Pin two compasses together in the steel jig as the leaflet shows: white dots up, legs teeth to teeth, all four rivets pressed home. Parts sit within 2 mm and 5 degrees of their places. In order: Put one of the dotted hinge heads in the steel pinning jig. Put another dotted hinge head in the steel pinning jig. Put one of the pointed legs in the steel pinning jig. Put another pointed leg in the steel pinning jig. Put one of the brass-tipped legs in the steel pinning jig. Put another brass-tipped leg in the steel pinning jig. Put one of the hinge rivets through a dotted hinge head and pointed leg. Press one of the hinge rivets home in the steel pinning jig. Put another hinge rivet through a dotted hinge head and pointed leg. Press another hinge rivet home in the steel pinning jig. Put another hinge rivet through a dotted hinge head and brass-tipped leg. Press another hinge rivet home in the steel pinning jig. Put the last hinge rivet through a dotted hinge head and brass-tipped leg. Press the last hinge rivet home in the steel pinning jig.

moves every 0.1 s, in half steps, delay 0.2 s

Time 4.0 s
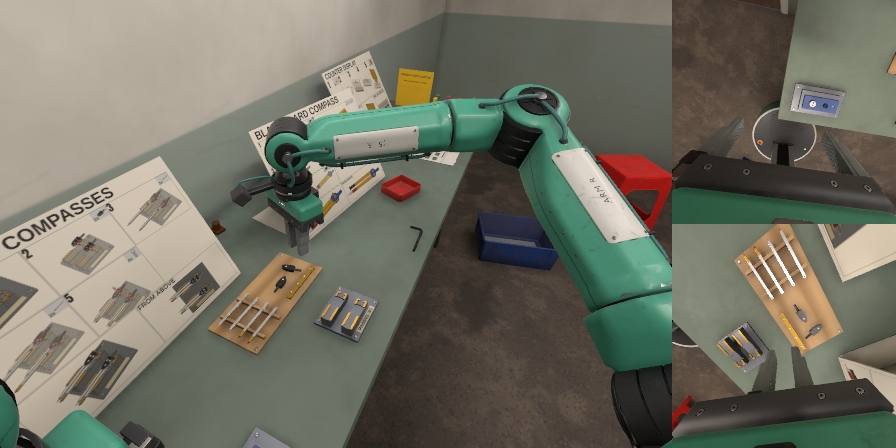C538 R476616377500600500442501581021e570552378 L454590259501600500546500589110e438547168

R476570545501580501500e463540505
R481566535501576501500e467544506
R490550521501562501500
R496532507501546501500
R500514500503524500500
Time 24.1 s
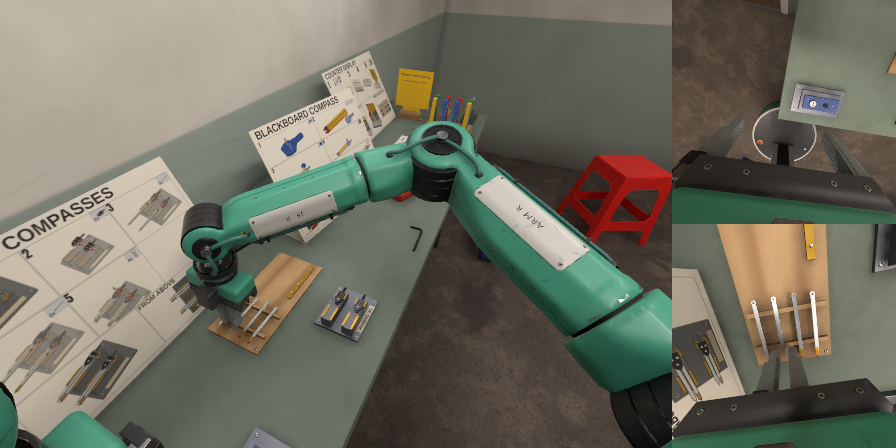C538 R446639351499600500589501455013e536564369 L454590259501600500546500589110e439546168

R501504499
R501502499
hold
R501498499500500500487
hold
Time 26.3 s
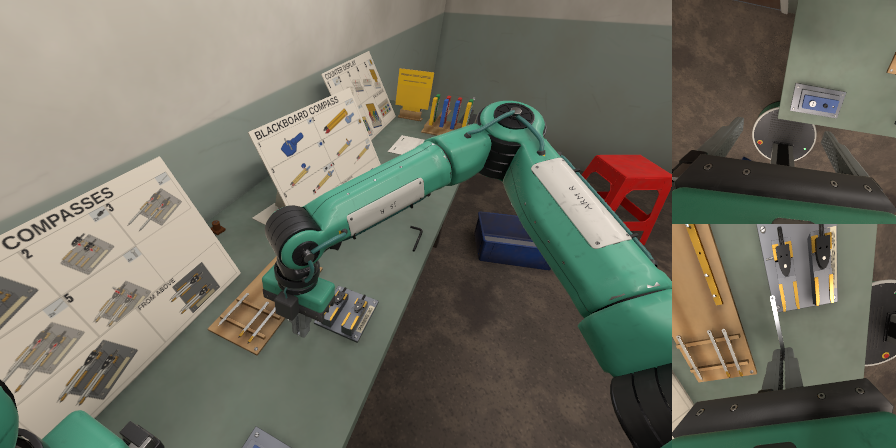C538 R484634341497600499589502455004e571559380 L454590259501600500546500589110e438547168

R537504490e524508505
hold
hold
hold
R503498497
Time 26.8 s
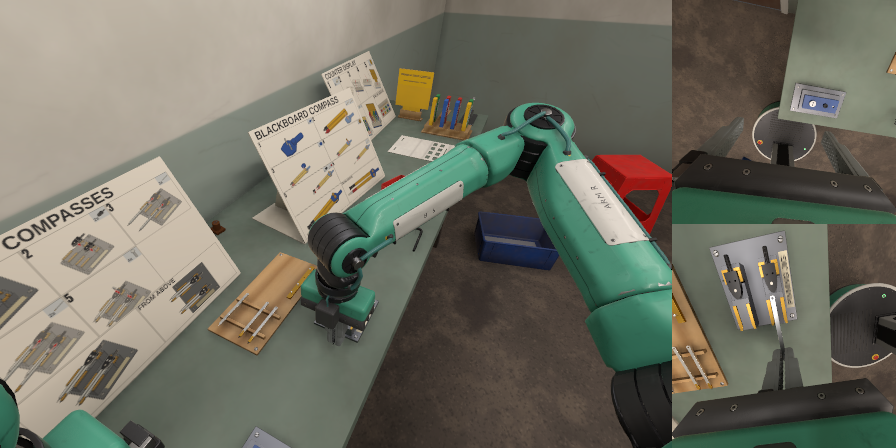C538 R495635339497600497589501455004e578560382 L454590259501600500546500589110e438547168

R503500497
R501504499
R501510499
R501512499
R501508499
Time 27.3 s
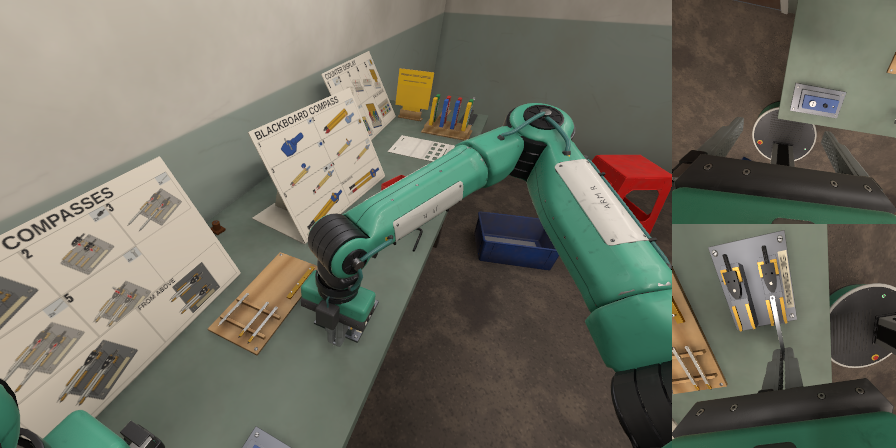C538 R495636339497600497589501455004e578561382 L454590259501600500546500589110e438547168

R500504500
R501502501
R504500507
R505500511
R508498514
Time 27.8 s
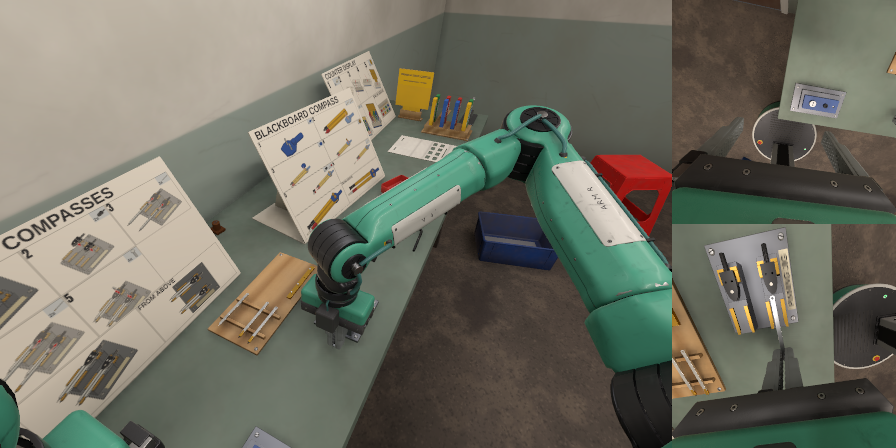C538 R495638339498600498589501455004e577562382 L454590259501600500546500589110e439547168

R509498516
R509498516
R509498516
R507498510
hold
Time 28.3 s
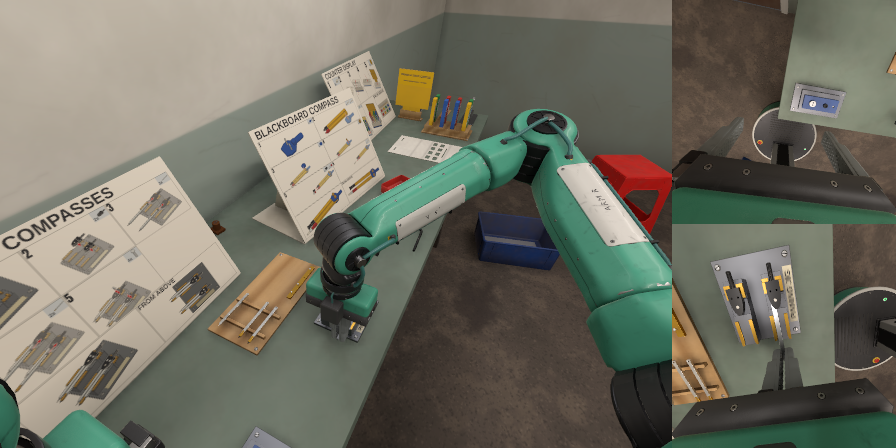C538 R497638344497600497589501455004e582564383 L454590259501600500546500589110e439547168

hold
R501498499500498500510
R501498499500498500508
hold
hold
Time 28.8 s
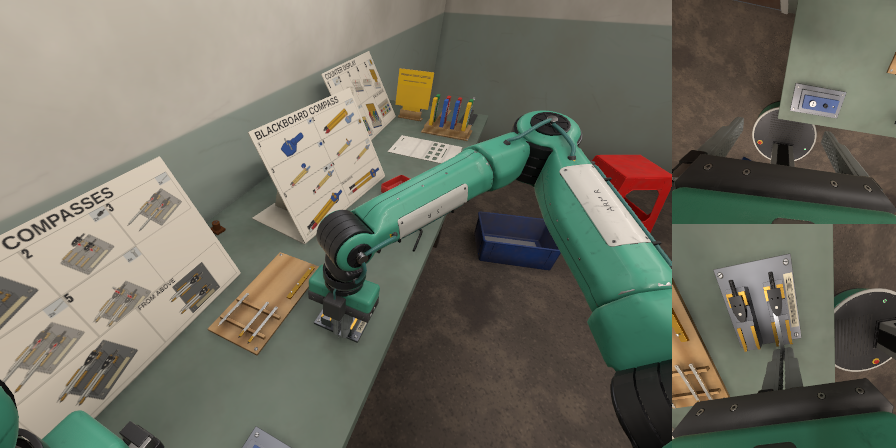C538 R498638345497600497589501455013e583564383 L454590259501600500546500589110e438547168

R500498497
hold
hold
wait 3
R499486499
R489474500
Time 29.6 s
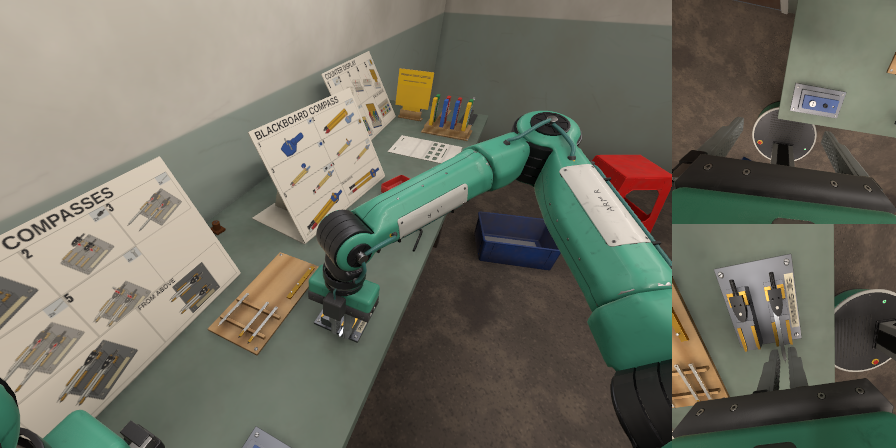C538 R498638345497600497589501455012e583564383 L454590259501600500546500589110e439547168

R456476506e455480490
R423484509501502499500e425474485
R404492512e407480481
R399496513
R398498514503500500500
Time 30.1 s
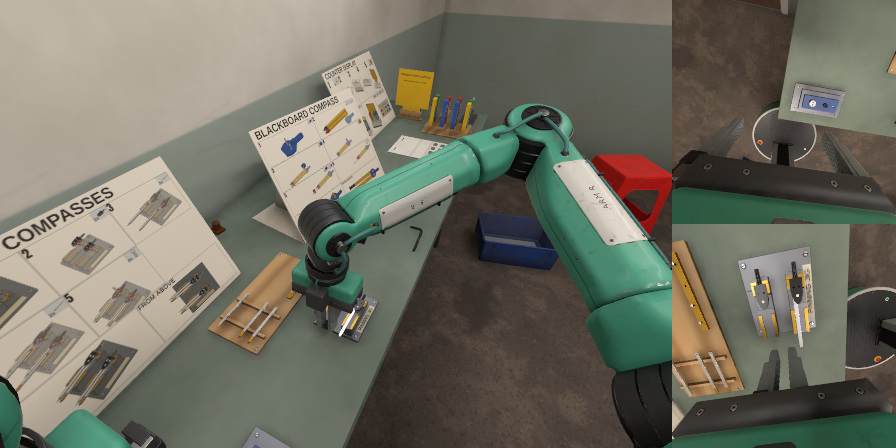C538 R488634346498600498589501455012e574560381 L454590259501600500546500589110e439547168

R398498514
R396498513
R399500513501500501500
R403506515
R413510513504500502500
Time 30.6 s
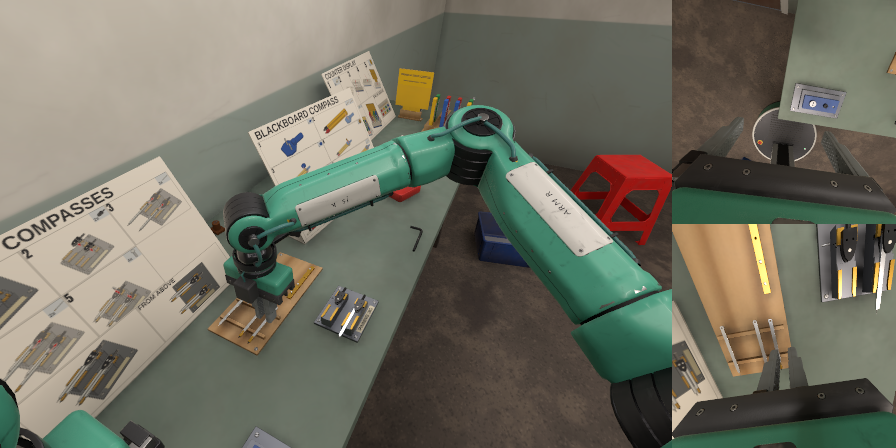C538 R457634351499600498589500455012e544560372 L454590259501600500546500589110e439546168

R442516508e441514467
R467518503
R489510503
R499502501
hold
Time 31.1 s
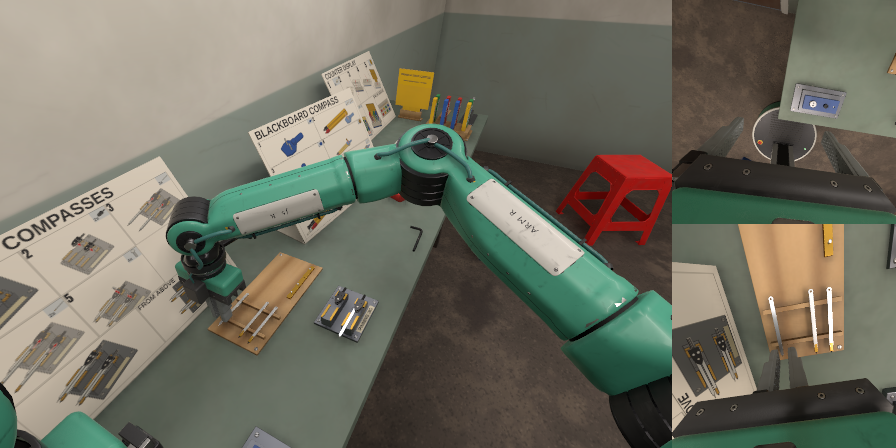C538 R440637353499600500589501455012e532564366 L454590259501600500546500589110e439547168

hold
R501506499
R501514499
R501514499
R501508499
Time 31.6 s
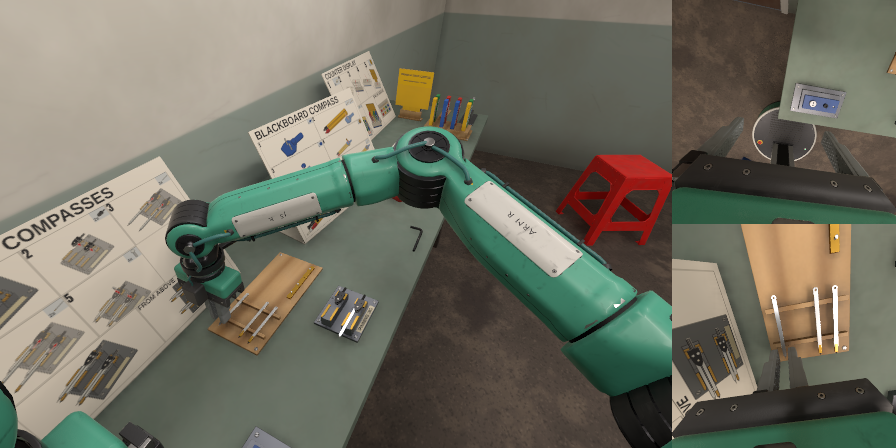C538 R440639354499600500589501455012e531564366 L454590259501600500546500589110e439547168

R501504499
R503502500500502500500
hold
R501498499
R501498499500500500488
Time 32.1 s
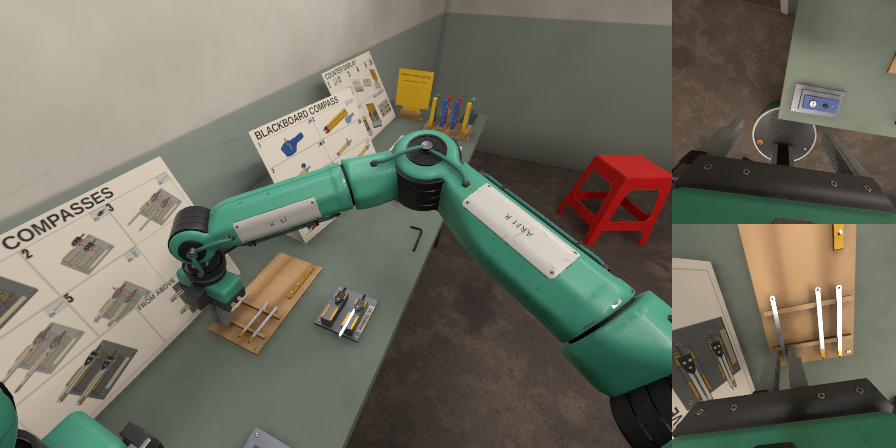C538 R440641354499600500589501454012e531566366 L454590259501600500546500589110e439547168

hold
hold
hold
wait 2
R503484497
R510470496
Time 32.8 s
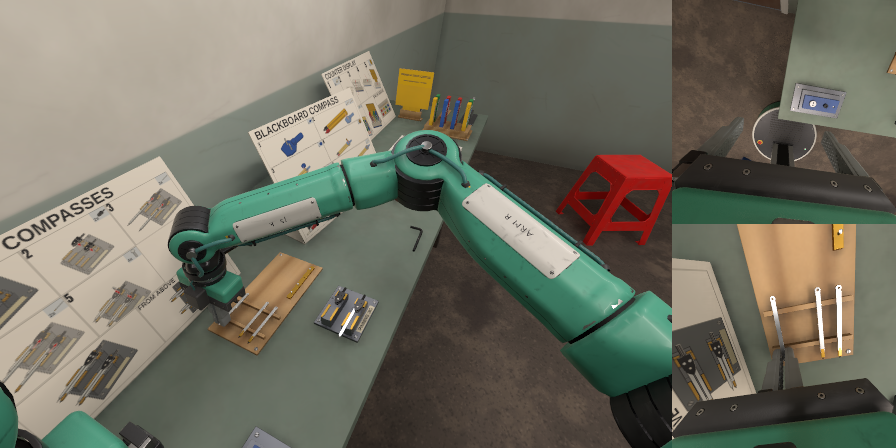C538 R440641354499600500589501454004e531566366 L454590259501600500546500589110e439547168

R540464490
R574470485499500501500
R595480481
R601490479497498500500
R602496477
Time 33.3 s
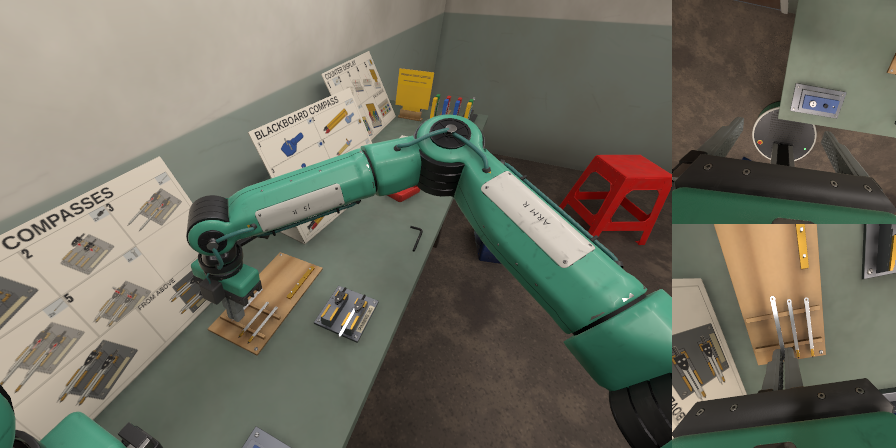C538 R451635351498600500589502454004e539561370 L454590259501600500546500589110e439547168

R602498477e574492526
R600500477497500500500e574496523
R590500478496500498500e569504520
R568504485
R543504490
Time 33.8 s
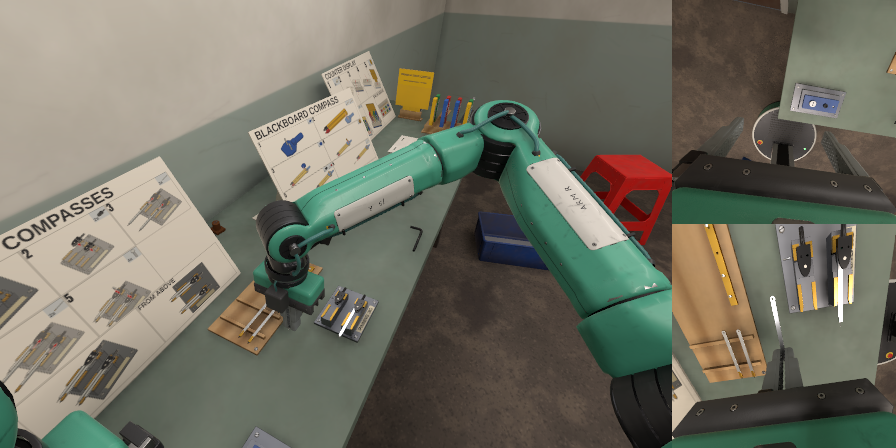C538 R480634345497600498589502455004e566559379 L454590259501600500546500589110e438547168

R521502493
hold
hold
hold
R500504497
R500512497
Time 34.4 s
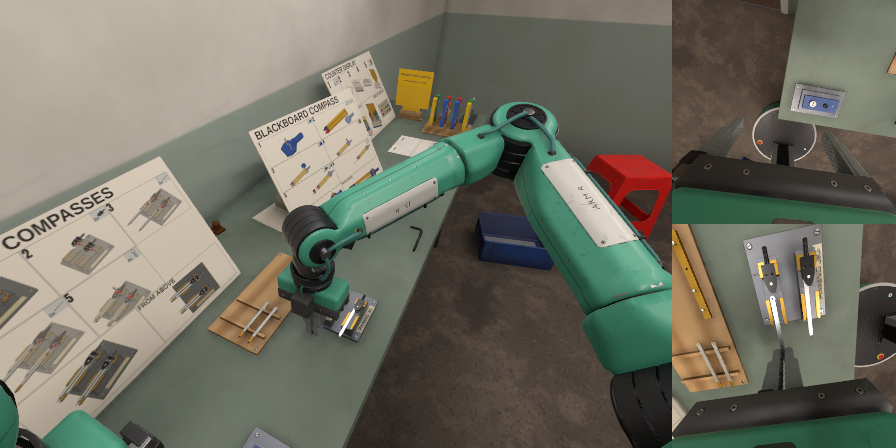C538 R486635344498600497589500455004e571560380 L454590259501600500546500589110e439547168

R500512500501498501500
R500508500
R503504500
R503500503
R504500507
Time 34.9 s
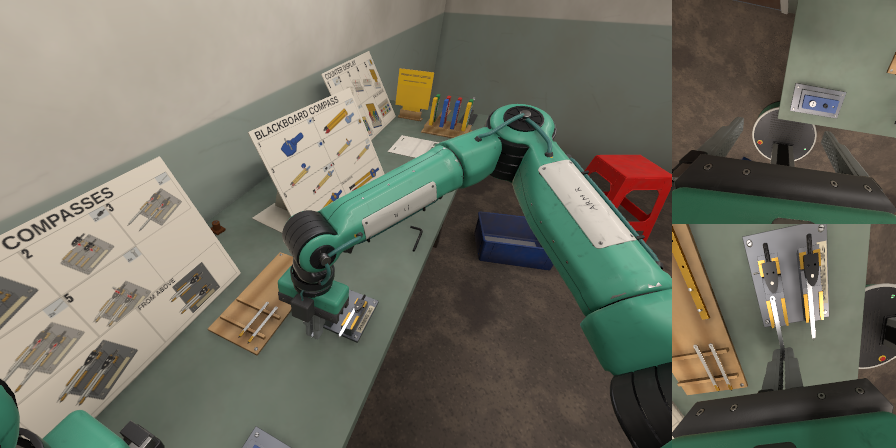C538 R485638344498600498590501455004e570561381 L454590259501600500546500589110e439547168

R505500511499502501500
R508498514
R509498516500500500500
R509498516
R508498514
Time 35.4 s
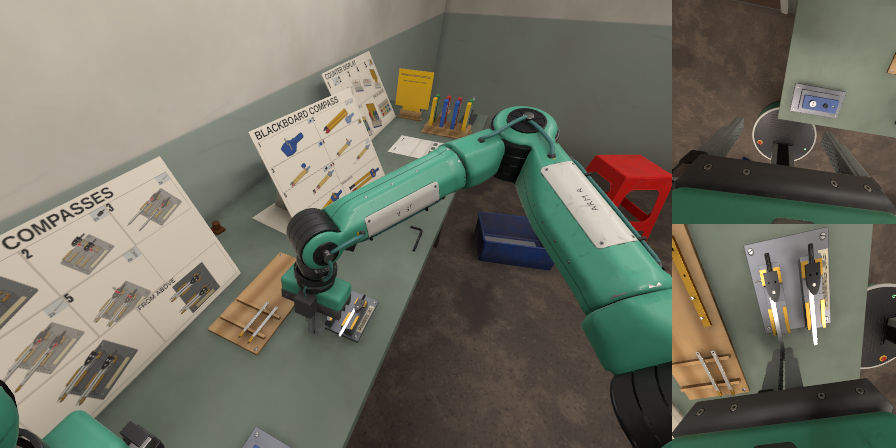C538 R486638346497600497589501455004e573562381 L454590259501600500546500589110e439547168

R505498509
hold
R501498499
hold
R501498499500500500510
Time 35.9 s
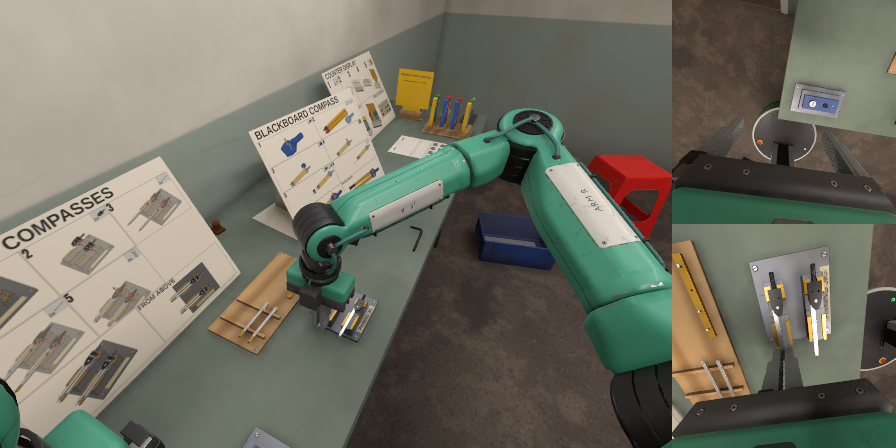C538 R488638350497600497589501455004e575563382 L454590259501600500546500589110e439547168

R501498499500500500508
hold
hold
hold
hold
hold
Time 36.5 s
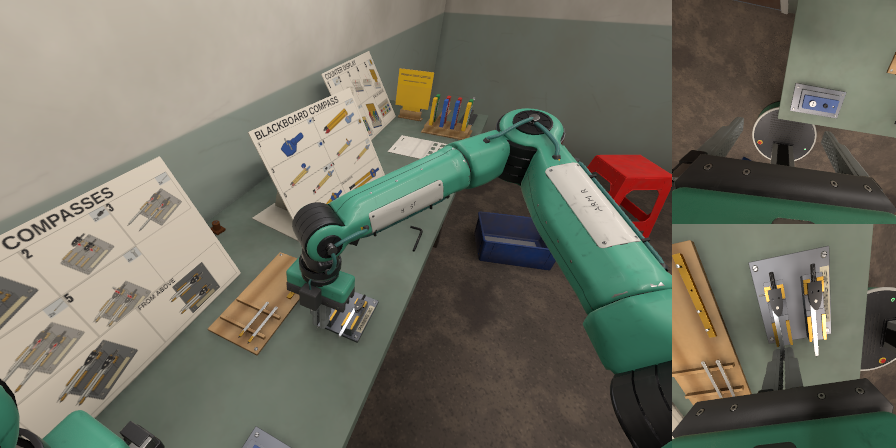C538 R488638350497600497589501455011e575563382 L454590259501600500546500589110e439547168

hold
R499484496
R490474496
R459476489e454478486
R426484480503500500500
R407492472504500499500
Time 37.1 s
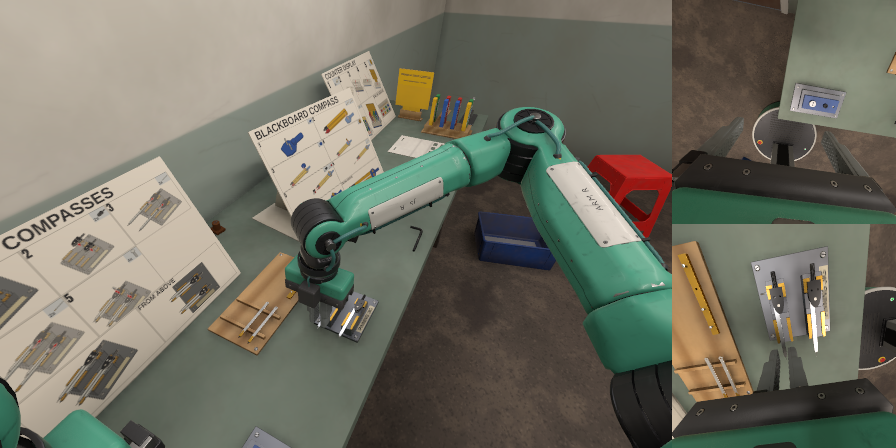C538 R487636350497600497589501455012e575562382 L454590259501600500546500589110e439547168

R403498471
R407504475503500500500
R419510478
R445518483
R469520491501502501500
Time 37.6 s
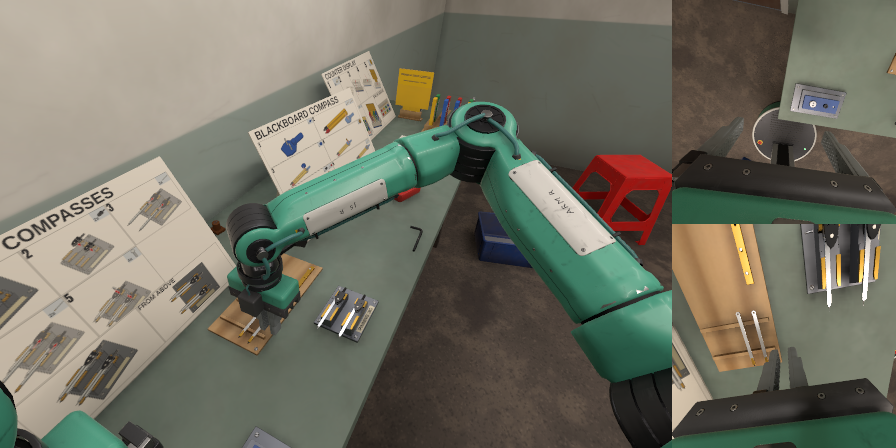C538 R461635343499600500589501455012e546559372 L454590259501600500546500589110e439547168

R489512497
hold
hold
hold
R501506499
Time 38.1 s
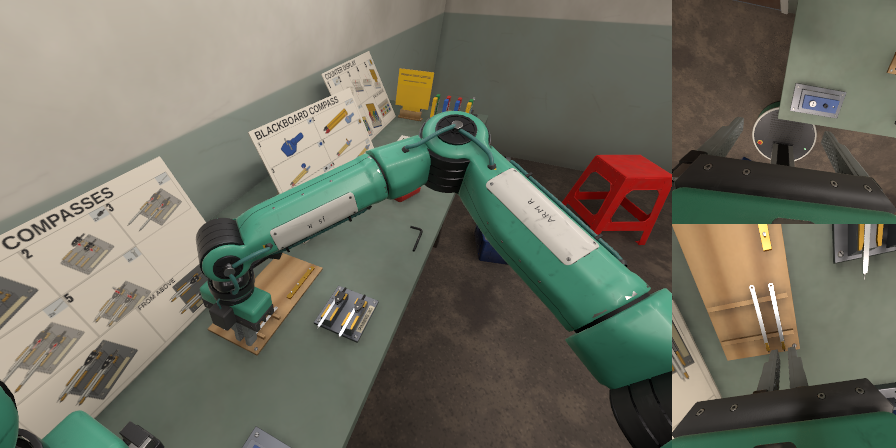C538 R454638341498600500589501454012e541560370 L454590259501600500546500589110e439547168

R501514499
R501514499
R503508500
R503504500
R501502499
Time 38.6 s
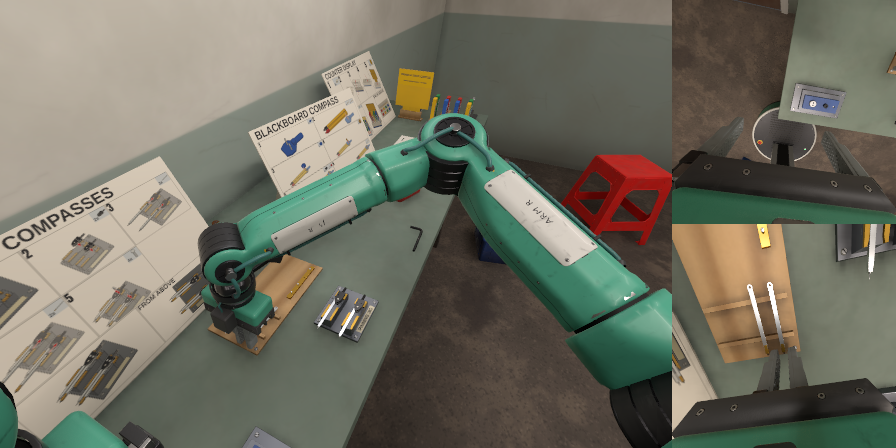C538 R454641341498600500589502454012e541561371 L454590259501600500546500589110e439547168

hold
hold
R501498499500498500488
hold
hold
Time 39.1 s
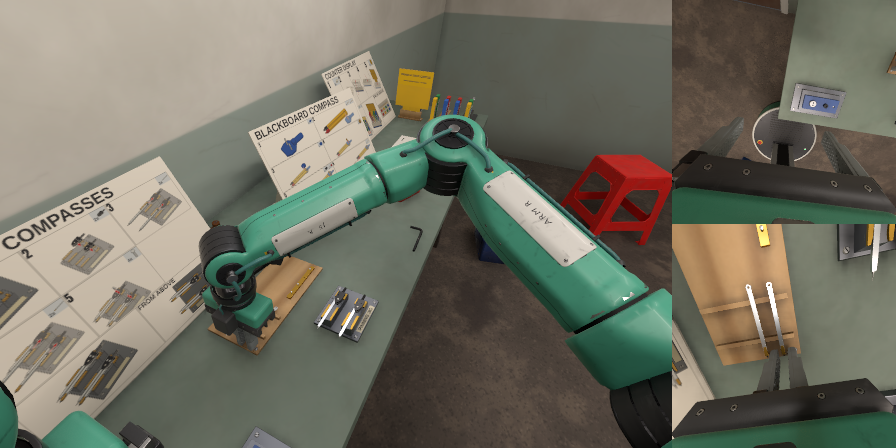C538 R455642341498600500589502454012e541562371 L454590259501600500546500589110e439547168

hold
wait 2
R501486499
R509474497
R531468489
R556470480497500500500e539480512
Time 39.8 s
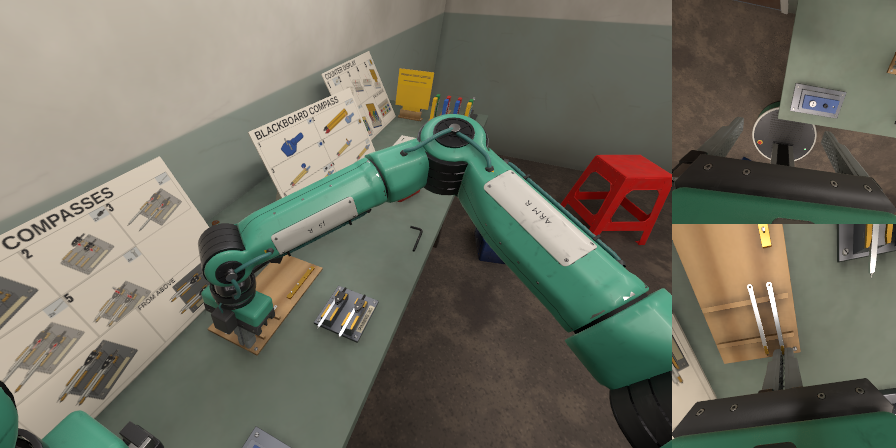C538 R455640341498600500589502455004e541561371 L454590259501600500546500589110e439547168

R571476474496500501500
R583488471496502501500
R587496470496500501500
R587498470
R584498470496500501500
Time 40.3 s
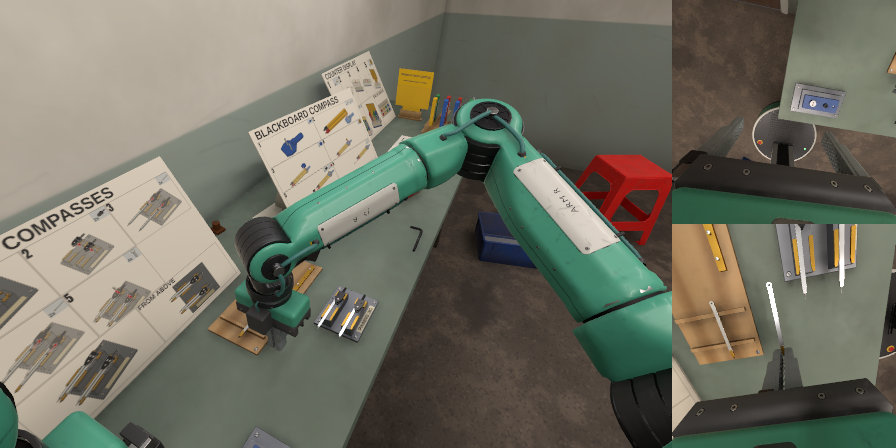C538 R472634335497600498589502454004e554557375 L454590259501600500546500589110e439547168

R573498472e552502514
R553498480497500500500e535500508
R531498487e520502506
R516500493e508500503
R504500499500500500500
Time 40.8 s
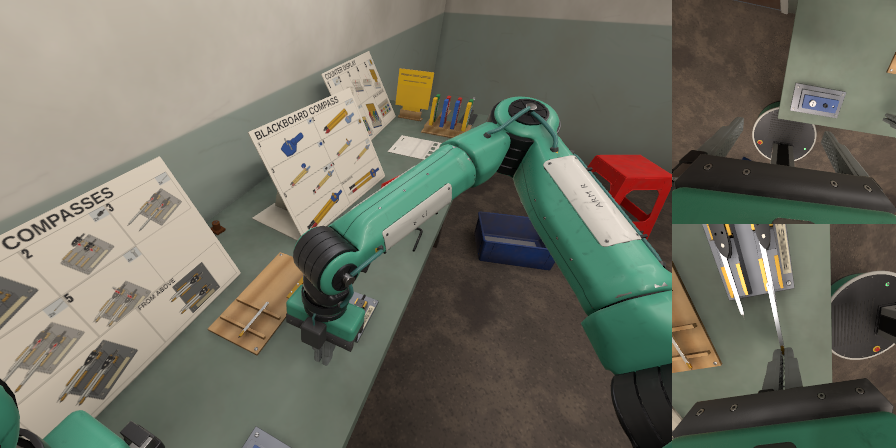C538 R491634329495600495589502454004e569557379 L454590259501600500546500589110e439547168

hold
hold
R499502493
R496508487
R497508489
R499506493
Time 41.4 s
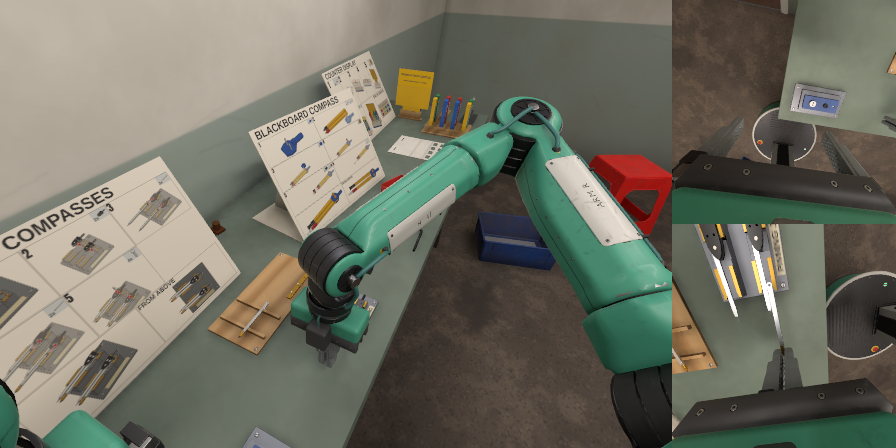C538 R491635328495600495589502454004e569558379 L454590259501600500546500589110e439547168

R499502499
R499502501
R500502503
R503504506
R511502514
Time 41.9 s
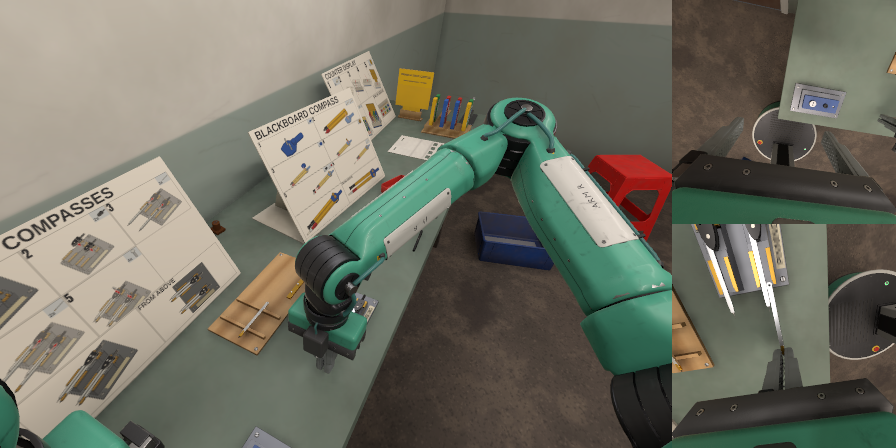C538 R491637327495600495589502455004e568558379 L454590259501600500546500589110e439547168

R516500526
R519500532
R519502532
R515502524
R512500516
